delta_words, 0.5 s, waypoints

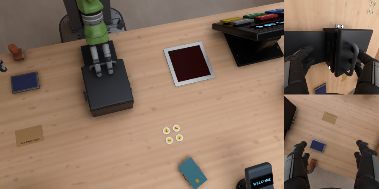R -407 652 267, 18 95 -26, -80 -1 -60, 126, tips 18 -74 147, 18 74 147, -18 74 147, -18 -74 147. L -76 749 376, 12 88 -46, 23 -48 -85, 97, tips 19 58 146, 18 -55 147, -18 -55 147, -18 58 146. Camera 827, 7 94 33, 100 -8 0

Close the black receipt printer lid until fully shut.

R right 0 L down 22 away 1 tipaway 1 close 12t500495502i500499500m500500500r500495501
